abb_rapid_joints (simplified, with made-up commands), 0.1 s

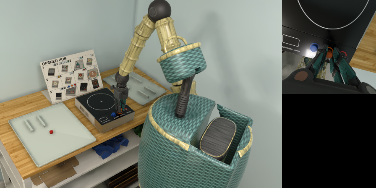R joints 149 11 -6 131 -21 -18 29, 539 -311 111, 0 0 -100, -34 -94 0, 18. Torso joints 683. Base. Camera -215 926 1233, 37 -74 -57, -86 -50 10
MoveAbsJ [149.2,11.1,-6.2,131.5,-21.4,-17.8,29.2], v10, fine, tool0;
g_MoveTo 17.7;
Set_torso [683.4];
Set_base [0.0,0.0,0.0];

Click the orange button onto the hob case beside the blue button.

MoveAbsJ [148.5,11.0,-6.3,131.5,-21.5,-17.2,29.2], v30, fine, tool0;
g_MoveTo 0.3;
